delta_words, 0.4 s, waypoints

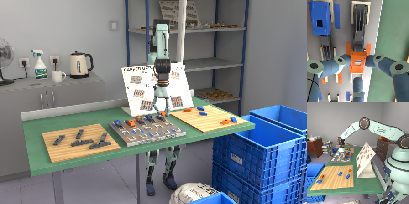R 48 532 1561, 0 100 0, 100 0 -3, 32, tips 0 -20 146, 15 10 146, -29 17 147. Base. Camera 603, 0 29 96, 100 1 0

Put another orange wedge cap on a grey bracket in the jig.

R down 3 tipaway 0 close 15t500505498i496493497m500500500 B500500500
